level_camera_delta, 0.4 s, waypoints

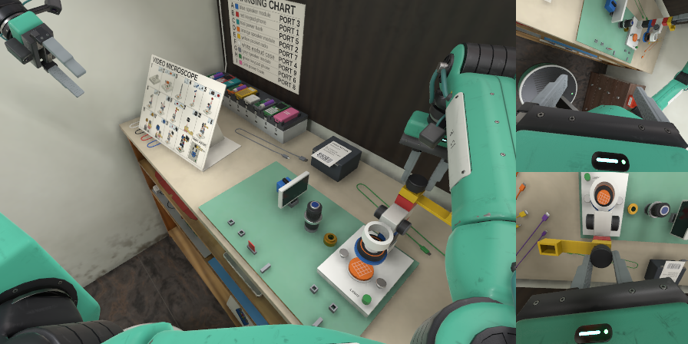R 297 379 379, -3 100 -1, -81 -2 59, 33. L -384 245 552, 62 76 -22, 57 -62 -54, 110. Camera 651, -2 68 73, 100 3 0

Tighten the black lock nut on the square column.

R502500496500589502495 L501500500
